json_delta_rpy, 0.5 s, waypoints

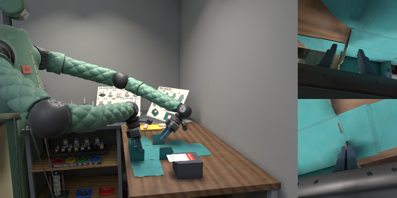R 726 -95 66, 24 1 -97, 5 -100 0, 2. L 841 147 49, -66 -10 -74, 15 -99 1, 49. Base. Camera 790 -1261 503, -2 99 -15, 100 1 -2

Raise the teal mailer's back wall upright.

{"right": {"position": {"x": -0.5, "y": -0.1, "z": -2.3}, "rotation": {"roll": -0.1, "pitch": 0.9, "yaw": -0.1}, "grip": 0.00}, "left": {"position": {"x": -3.6, "y": -0.6, "z": -9.0}, "rotation": {"roll": 0.2, "pitch": -0.4, "yaw": 0.2}, "grip": 0.00}}
